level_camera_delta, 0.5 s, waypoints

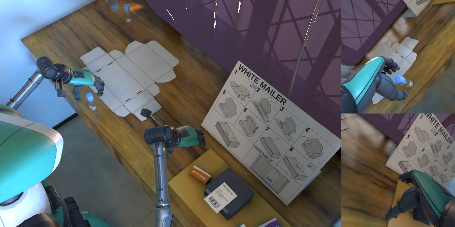R 42 1091 585, 0 100 0, 83 0 56, 96, tips 15 -12 123, 21 106 124, 4 106 125, -13 107 122, -28 104 102. L -307 1100 802, 0 100 -1, -92 -1 -40, 65, tips 15 -7 125, 21 -87 125, 4 -88 125, -12 -88 121, -28 -88 109. Base. Camera 1185, 0 84 55, 100 0 0

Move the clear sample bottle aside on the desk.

L500510500500500500492t500497500i500506500m500506500r500504500l500505500
